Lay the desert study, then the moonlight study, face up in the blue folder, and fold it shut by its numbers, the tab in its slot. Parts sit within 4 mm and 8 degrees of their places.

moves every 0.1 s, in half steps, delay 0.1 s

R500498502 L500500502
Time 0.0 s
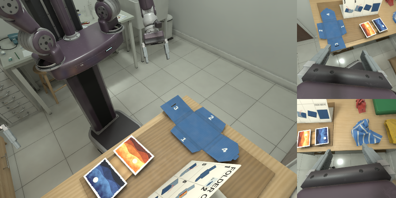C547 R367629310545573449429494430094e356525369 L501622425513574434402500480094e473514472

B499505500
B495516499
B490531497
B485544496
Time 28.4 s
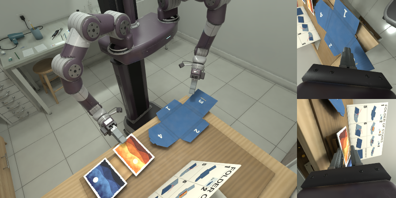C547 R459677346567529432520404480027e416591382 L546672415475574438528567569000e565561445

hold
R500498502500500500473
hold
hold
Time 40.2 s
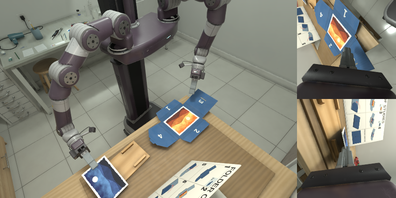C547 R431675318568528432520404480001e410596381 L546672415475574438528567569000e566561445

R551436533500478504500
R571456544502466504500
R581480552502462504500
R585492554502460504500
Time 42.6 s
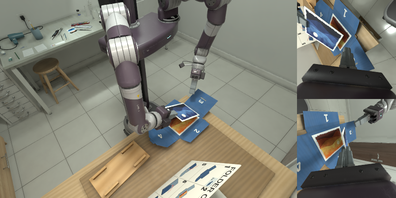C547 R520664376566549557537413532001e475571366 L546672415475574438528567569000e565561445

R498510502
hold
hold
R500506502
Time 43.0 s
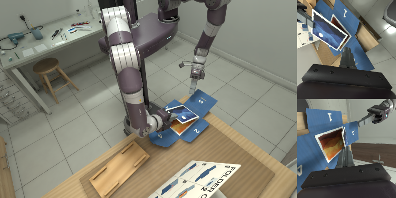C547 R520668376566549557537413532001e475575366 L545672415475574438528567569000e565561445

R498514502
R498520504
R500518504500500500540
R502510504500500500540
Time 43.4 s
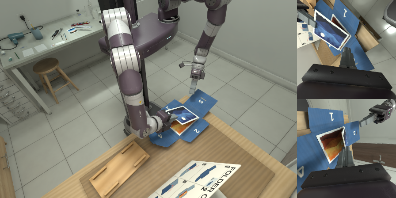C547 R520671376566549557537413532001e475578365 L546672415475574438528567569000e565561445

R500502504500500500533
hold
R498500502
R498518500
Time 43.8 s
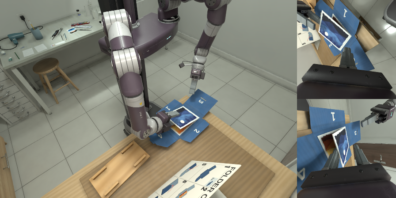C547 R520673377566549557537413532048e475579365 L546672415475574438528567569000e565561445

R496536498
R498544500
R500538502
R502520504
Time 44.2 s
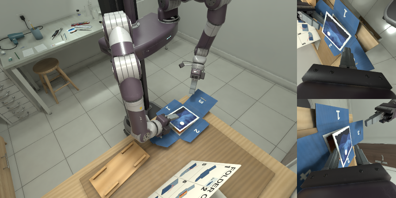C547 R519679376566548557537412531048e475586365 L546672415475574438528567569000e565561445

R500506504
R494498500
R488498494
R488498490
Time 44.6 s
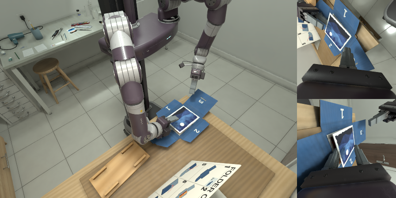C547 R519682376566549557537413532048e475589365 L546672415475574438528567569000e565561445

R488498490
R488498490
R486494490
R482478488
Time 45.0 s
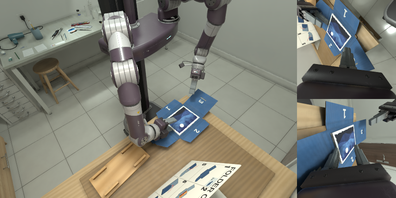C547 R516682373566549557537413532048e472589364 L546672415475574438528567569000e565561445

R478458485 L498498500
R478440489494494498500 L490504484502498504500
R482434500488488494500 L481510466506498510500
R486452512482482492500 L473516449508496514500
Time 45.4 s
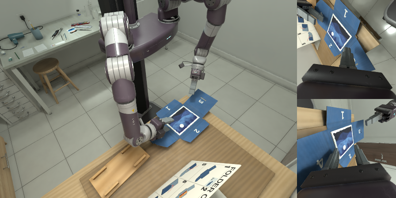C547 R512675370566549557536413533048e469582363 L545673413475574438527567569000e564561444

R491478522478476491500 L467518437510494516500
R493496526474474489500 L462520429512494518500
R493504526474472487500 L462520429512494518500
R493506526474472487500 L462520431512494518500
